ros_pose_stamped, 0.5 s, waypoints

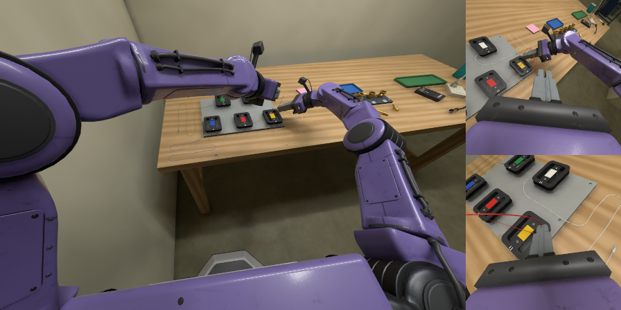R 753 -327 59, 50 62 -61, 77 -63 -1, 0. L 581 -204 252, 50 -70 -51, -74 -65 16, 3. Camera 125 -9 537, 61 -8 -79, -12 -99 0
right_pose: {position: {x: 0.7533, y: -0.3273, z: 0.0585}, orientation: {x: -0.811, y: -0.382, z: -0.399, w: 0.193}}
right_gripper: {position: 0.0000}
left_pose: {position: {x: 0.5808, y: -0.2040, z: 0.2522}, orientation: {x: 0.808, y: -0.321, z: 0.416, w: 0.267}}
left_gripper: {position: 0.0030}

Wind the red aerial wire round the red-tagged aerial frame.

right_pose: {position: {x: 0.8317, y: -0.2703, z: 0.0554}, orientation: {x: -0.870, y: -0.186, z: -0.445, w: 0.099}}
left_pose: {position: {x: 0.6539, y: -0.1519, z: 0.2458}, orientation: {x: 0.816, y: -0.319, z: 0.433, w: 0.209}}
left_gripper: {position: 0.0002}
